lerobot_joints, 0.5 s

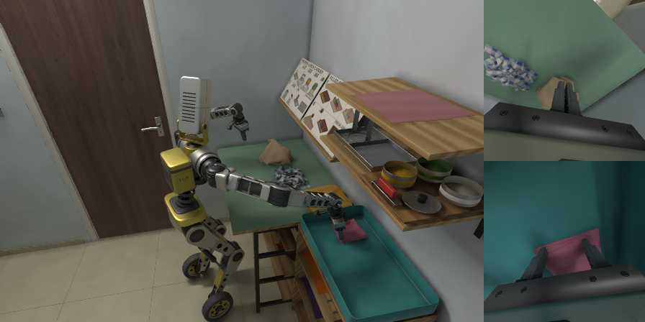R joints 91 64 -119 59 100 -51 26, 510 -557 801, 25 -10 -96, 51 86 4, 66. L joints 90 48 -70 115 88 -104 65, 426 188 1019, 21 0 -98, 0 100 0, 3. Torso joints 366. Base. Camera -337 -1175 1826, 40 75 -53, 86 -50 -5
{"right_j1.pos": 90.9, "right_j2.pos": 63.7, "right_j3.pos": -118.9, "right_j4.pos": 59.4, "right_j5.pos": 100.4, "right_j6.pos": -51.4, "right_j7.pos": 25.9, "right_grip.pos": 60, "left_j1.pos": 90.2, "left_j2.pos": 48.3, "left_j3.pos": -69.5, "left_j4.pos": 114.8, "left_j5.pos": 87.5, "left_j6.pos": -103.7, "left_j7.pos": 64.8, "left_grip.pos": 3, "t1.pos": 366.2, "forward.pos": 0.0, "left.pos": 0.0, "turn_left.pos": 0.0}

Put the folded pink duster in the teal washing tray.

{"right_j1.pos": 90.5, "right_j2.pos": 63.7, "right_j3.pos": -118.6, "right_j4.pos": 59.9, "right_j5.pos": 100.5, "right_j6.pos": -51.2, "right_j7.pos": 24.5, "right_grip.pos": 64, "left_j1.pos": 90.3, "left_j2.pos": 48.2, "left_j3.pos": -69.5, "left_j4.pos": 114.6, "left_j5.pos": 87.5, "left_j6.pos": -103.8, "left_j7.pos": 64.8, "left_grip.pos": 6, "t1.pos": 366.0, "forward.pos": -0.1, "left.pos": 0.0, "turn_left.pos": 0.0}
